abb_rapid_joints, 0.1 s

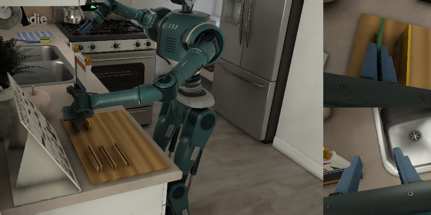R joints 116 105 -94 133 -105 67 31, 405 -416 278, 75 -1 -67, -2 -100 0, 50. L joints 66 31 -73 52 -58 69 -85, 587 131 44, 0 -77 -64, -100 1 -1, 3. Torso joints 477. Base. Camera 880 1464 696, -42 -81 -40, -90 44 6
T_ROB_R: MoveAbsJ [115.5,105.4,-94.4,132.6,-104.7,67.0,30.9], vmax, fine, tool0;
T_ROB_R: g_MoveTo 49.8;
T_ROB_L: MoveAbsJ [65.7,31.0,-73.4,52.2,-57.6,68.6,-85.4], vmax, fine, tool0;
T_ROB_L: g_MoveTo 3.3;
Set_torso [477.4];
Set_base [0.0,0.0,0.0];

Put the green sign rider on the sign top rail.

T_ROB_L: MoveAbsJ [66.0,31.4,-73.4,52.9,-57.7,68.7,-84.8], vmax, fine, tool0;
T_ROB_L: g_MoveTo 0.0;
